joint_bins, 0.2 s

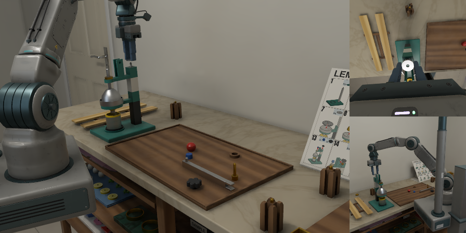R joints -53 37 -3 66 2 78 34, 441 472 285, 0 0 -100, 28 -96 0, 30. Torso joints 575. Camera 77 -929 486, 34 89 -30, 93 -37 -6

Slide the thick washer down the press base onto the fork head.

128 128 128 130 128 126 128 59 128
